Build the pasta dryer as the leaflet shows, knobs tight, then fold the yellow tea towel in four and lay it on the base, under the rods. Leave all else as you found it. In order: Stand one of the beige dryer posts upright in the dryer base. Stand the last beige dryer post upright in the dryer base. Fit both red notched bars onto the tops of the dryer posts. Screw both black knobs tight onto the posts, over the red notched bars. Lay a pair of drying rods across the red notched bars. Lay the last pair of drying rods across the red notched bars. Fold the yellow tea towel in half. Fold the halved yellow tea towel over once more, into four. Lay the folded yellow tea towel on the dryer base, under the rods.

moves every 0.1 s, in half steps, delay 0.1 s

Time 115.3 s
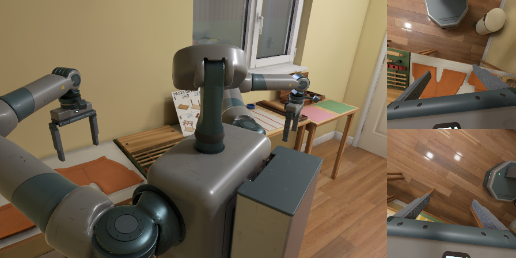C526 R622657555500600500443500418128e539589541 L400632467500600500443500418128e380576385

R500444498e498446500 L500442496e502448504
R500448498e498448500 L500448496e502450504
R500456498e498454500 L500456496e502454504
R500470496e498466500 L500470496e502468504
Le502484504
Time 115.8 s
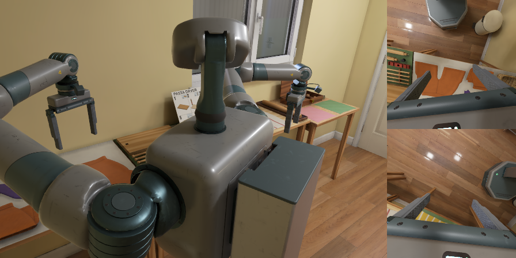C526 R622646555500600500443500418128e539577541 L400620467500600500443500418128e380565385

hold
L500498498
hold
hold
hold
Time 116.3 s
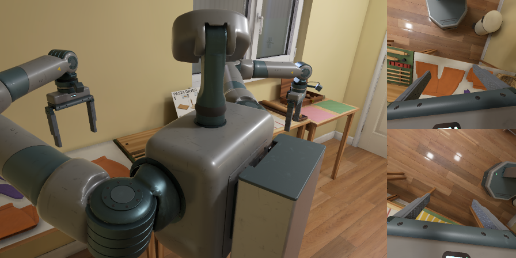C526 R622644555500600500443500418128e539575541 L400619467500600500443500418128e380563385

hold
B502496498
R500496498 B504489496
B507482494
B510477492
B512471490
